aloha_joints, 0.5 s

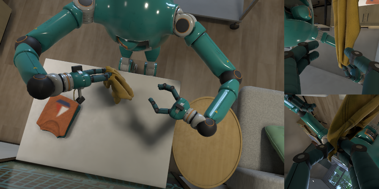R joints 124 57 -53 76 -28 97 -16, 412 -32 470, -47 64 -60, -22 -75 -62, 0, tips 0 -4 143, 12 5 148, -12 0 147. L joints 80 70 -27 89 -23 93 26, 431 160 356, -45 -85 -26, 89 -47 -1, 49, tips 0 34 145, 12 -33 147, -12 -33 147. Torso joints 406. Base. Camera 615 136 1179, -20 -4 -98, -17 99 -1
[1.391, 1.226, -0.477, 1.545, -0.410, 1.616, 0.448, 0.39, 0.000, 0.034, 0.145, 0.012, -0.033, 0.147, -0.012, -0.033, 0.147, 2.172, 0.992, -0.930, 1.325, -0.493, 1.697, -0.271, 0.00, 0.000, -0.004, 0.143, 0.012, 0.005, 0.148, -0.012, 0.000, 0.147, 0.406, 0.000, 0.000, 0.000]

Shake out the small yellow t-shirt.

[1.392, 1.225, -0.478, 1.543, -0.411, 1.617, 0.448, 0.39, 0.000, 0.033, 0.146, 0.012, -0.033, 0.147, -0.012, -0.033, 0.147, 2.173, 0.999, -0.932, 1.331, -0.499, 1.692, -0.265, 0.00, 0.000, 0.023, 0.125, 0.012, -0.024, 0.130, -0.012, -0.025, 0.131, 0.406, 0.000, 0.000, 0.000]
